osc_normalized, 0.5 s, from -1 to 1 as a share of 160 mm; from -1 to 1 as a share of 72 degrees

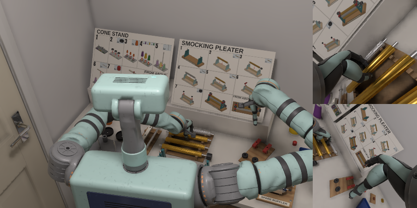R 492 -311 1066, 0 0 -100, 98 18 0, 81, tips 13 -10 103, 18 89 104, 3 90 105. L 583 -44 836, 8 -2 -100, -98 17 -8, 16, tips 13 -25 104, 20 -53 105, 5 -53 105. Base. Camera -598 -271 1998, 75 23 -63, 22 -97 -9

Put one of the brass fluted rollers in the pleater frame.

[0.002, 0.000, -0.001, 0.000, 0.000, 0.000, -1.00, 0.000, 0.000, 0.000, 0.000, 0.000, 0.000, 0.000, 0.000, 0.000, -0.200, -0.009, 0.432, 0.005, 0.019, -0.007, 0.98, 0.000, 0.000, 0.000, 0.000, 0.000, 0.000, 0.000, 0.000, 0.000, 0.000, 0.000, 0.000]
